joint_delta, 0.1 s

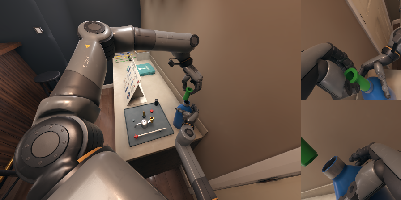R joints 15 2 -46 79 -65 -39 163, 612 110 188, 65 72 -22, 74 -67 0, 94, tips 17 -14 121, 28 99 125, 6 95 125, -17 93 121. L joints 103 63 -97 86 145 -62 -61, 596 126 339, -2 0 -100, 0 100 0, 21, tips 17 -27 123, 25 -66 125, 6 -63 124, -13 -42 57. Torso joints 791. Base. Head 36 44. Camera 117 47 690, 58 42 -70, 58 -81 0

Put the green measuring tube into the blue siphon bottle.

R500499499498497500502497t500501500i500497499m500496499r501495500 L473485518501471529522485t502488497i499508498m500505498r500501500 T501 B500500500 E500500
